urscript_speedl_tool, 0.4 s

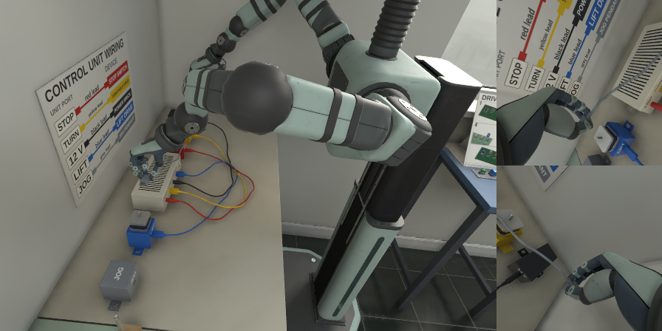R -145 483 1126, -2 98 19, -100 -3 3, 9, tips 12 26 105, 20 45 106, 5 49 106, -9 36 47. L -192 481 546, -9 98 -18, 97 5 -22, 9, tips 12 -26 104, 21 -46 105, 6 -50 105, -8 -36 47. Base. Camera 660, 7 61 79, 99 -11 0

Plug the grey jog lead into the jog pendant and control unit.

speedl(in_tool([0.155, -0.216, -0.002, -0.15, 0.03, -0.72]), a=5) # right
rq_move(255) # right
set_thumb([0.000, -0.002, 0.002]) # right
set_index([0.000, 0.000, 0.000]) # right
set_middle([0.000, 0.000, 0.000]) # right
set_ring([0.000, 0.000, 0.000]) # right
speedl(in_tool([-0.017, 0.240, 0.031, 0.12, 0.01, 0.66]), a=5) # left
rq_move(255) # left
set_thumb([0.000, 0.000, 0.000]) # left
set_index([-0.001, 0.003, -0.001]) # left
set_middle([0.000, 0.002, -0.002]) # left
set_ring([0.000, -0.003, -0.002]) # left
set_base([0.000, 0.000, 0.000])
